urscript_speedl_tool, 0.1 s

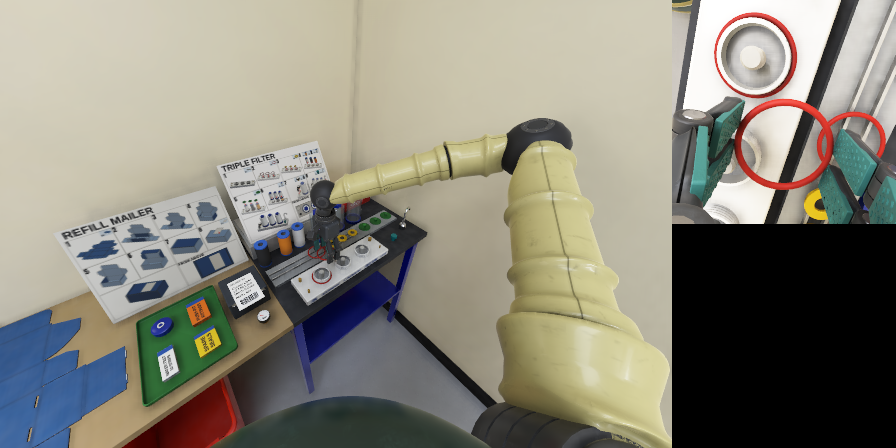R -34 575 560, -1 100 0, -62 -1 79, 69. Base. Head -16 39. Camera 1465, 0 63 78, 100 0 0

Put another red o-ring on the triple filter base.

speedl(in_tool([-0.104, -0.099, 0.038, 0.00, 0.00, 0.00]), a=5)
rq_move(107)
set_base([0.000, 0.000, 0.00])
set_head([0.00, 0.00])
